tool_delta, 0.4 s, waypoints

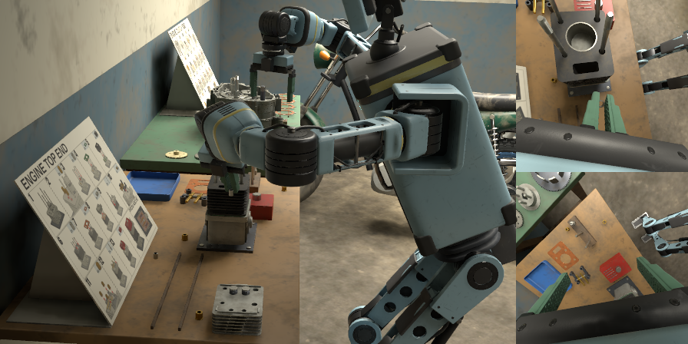R 54 443 2022, 0 100 0, 88 1 -48, 110. L -45 576 1588, 19 89 42, 92 0 -40, 10. Base. Camera 760, 1 32 95, 100 -3 0

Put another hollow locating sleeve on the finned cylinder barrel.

R500500500 L622483467510500481490 B500500500
